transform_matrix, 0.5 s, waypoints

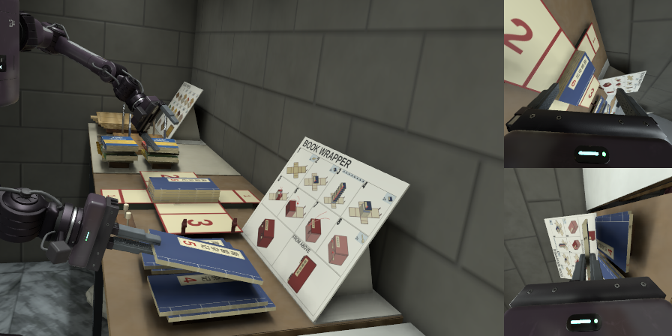R 564 -444 128, 93 24 -26, -25 -6 -97, 7. L 498 279 180, 68 -46 -57, 48 -32 82, 110. Base. Camera 650 -1186 457, 9 97 -24, 99 -6 11
right matrix: 0.251 -0.251 0.935 0.564 -0.968 -0.060 0.244 -0.444 -0.005 -0.966 -0.258 0.128; gripper: 0.007
left matrix: 0.556 0.476 0.681 0.498 0.831 -0.316 -0.457 0.279 -0.002 0.820 -0.572 0.180; gripper: 0.110
base: 0.000 0.000 0.000

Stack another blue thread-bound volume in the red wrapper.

right matrix: 0.260 -0.246 0.934 0.538 -0.966 -0.065 0.252 -0.265 -0.002 -0.967 -0.255 0.139; gripper: 0.000
left matrix: 0.556 0.476 0.681 0.498 0.831 -0.316 -0.457 0.279 -0.002 0.821 -0.572 0.179
